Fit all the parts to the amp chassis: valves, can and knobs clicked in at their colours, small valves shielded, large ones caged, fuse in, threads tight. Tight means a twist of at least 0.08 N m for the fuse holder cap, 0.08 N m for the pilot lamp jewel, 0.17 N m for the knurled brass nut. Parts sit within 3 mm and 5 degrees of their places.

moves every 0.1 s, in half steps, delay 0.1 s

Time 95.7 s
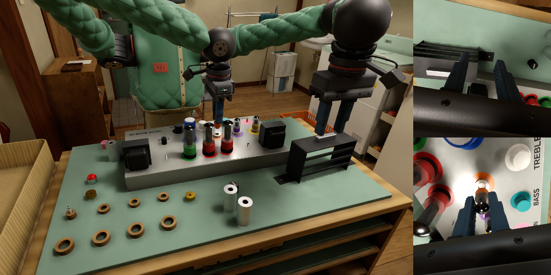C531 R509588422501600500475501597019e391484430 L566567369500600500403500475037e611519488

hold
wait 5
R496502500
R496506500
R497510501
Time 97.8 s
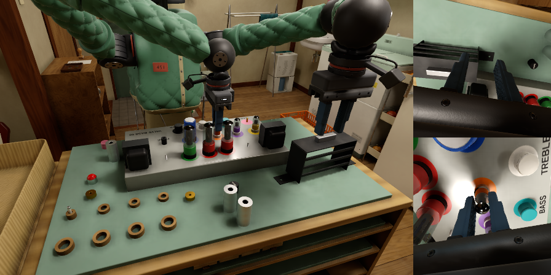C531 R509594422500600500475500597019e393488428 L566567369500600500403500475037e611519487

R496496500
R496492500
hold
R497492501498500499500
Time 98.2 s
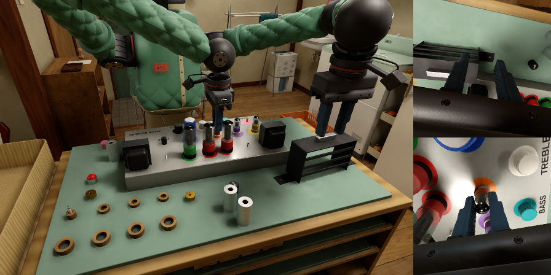C531 R509594421500600500475500597019e393487428 L567568368500600500403500475037e611519488

hold
R497492501498500499513
hold
R496494500
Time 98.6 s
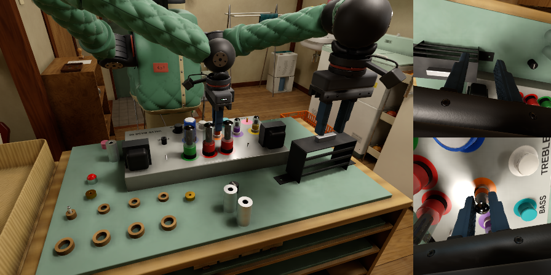C531 R509594422500600500475500597019e393486429 L566567369500600500403500475037e611519488

hold
R499498502500500500500
R499482502
R495462502
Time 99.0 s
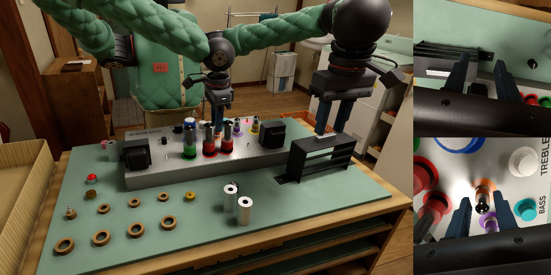C531 R508593421500600500475500597032e393486429 L566567369500600500403500475037e611519488

R482436501
R466422504500500500508e462482515
R444428505e443482518
R422446505e427492516
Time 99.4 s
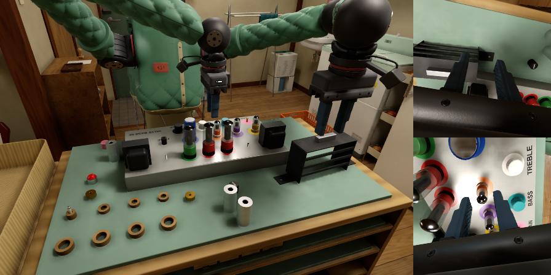C531 R504580422500600499475501597035e386482432 L566567369500600500403500475037e611519488

R408478504e418506510
R402502504e415516507
R402516504e416524505
R401526505e416528505
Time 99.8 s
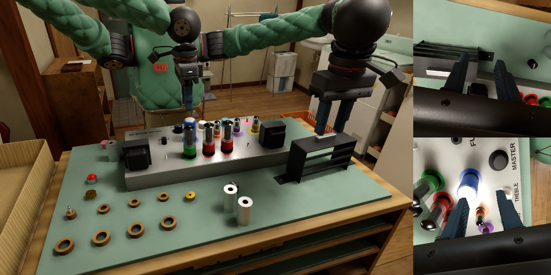C531 R484576422501600499475501597040e367480437 L566567369500600500403500475037e611519488

R401528505e417532508
R401528505e418534510
R401530505e417536514
R401532505e416540516
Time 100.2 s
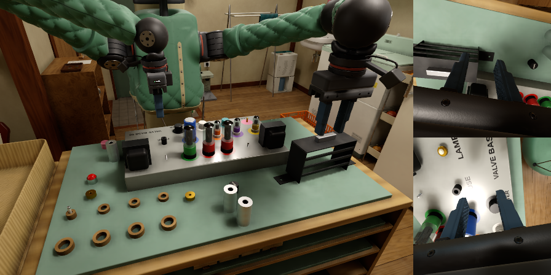C531 R462583423501600499475501597040e346485441 L566567369500600500403500475037e611519488

R405530505e410564509
R403532504e402584508
R401534505e399598511
R405534507e405598518
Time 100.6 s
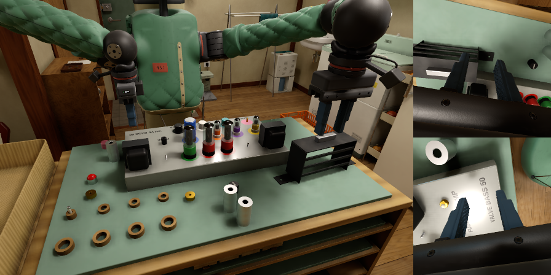C531 R441591424501600500475501597040e324498446 L566567369500600500403500475037e611519488

R410536505e416586527
R416538505e422592529
R433534505e442578522
R455530504
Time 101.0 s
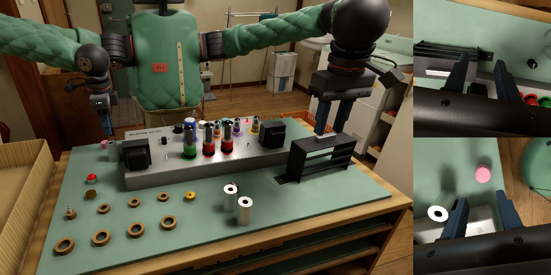C531 R422599425501600500475501597040e302518453 L566567369500600500403500475037e611519488

R480526503
R495520502
R501510503
hold
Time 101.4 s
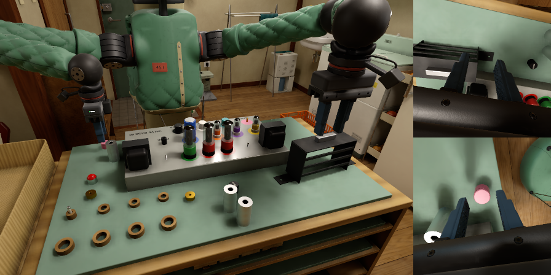C531 R417605425500600500475500597040e297525456 L566567368500600500403500475037e611519488

hold
hold
hold
hold
R504496501
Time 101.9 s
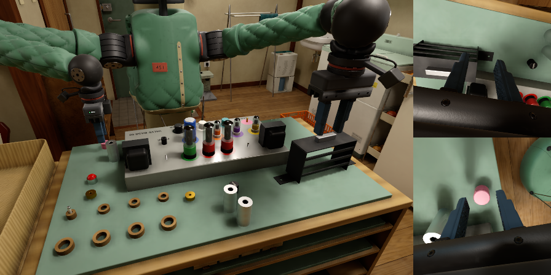C531 R417605425500600500475500597040e297526456 L566567369500600500403500475037e611519488

R506496502
hold
R503498503
hold
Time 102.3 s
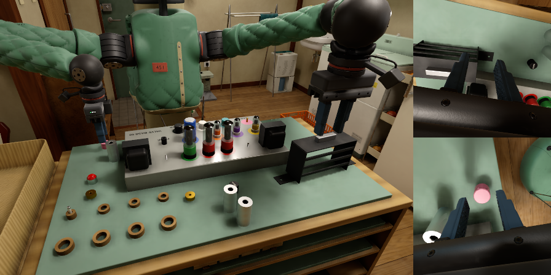C531 R418605425500600500475500597040e297525455 L566567369500600500403500475037e611519488

hold
R504508501
R504522501
R502526501
R501524503
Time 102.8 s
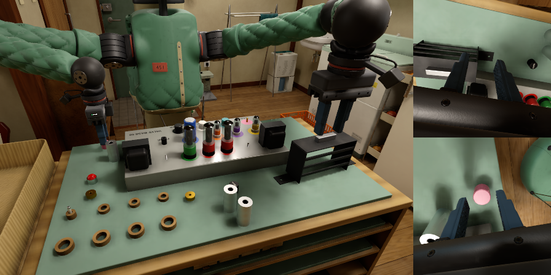C531 R418608425500600500475500597040e298526454 L566567369500600500403500475037e611519488

R501514503e516496487
Re513494490
R501496503
R500498504500500500471
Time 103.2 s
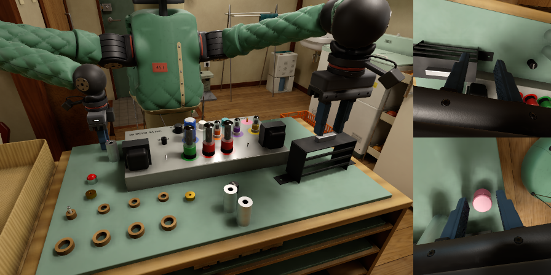C531 R418612425500600500475500597040e299526453 L566567368500600500403500475037e611519488

hold
hold
hold
hold
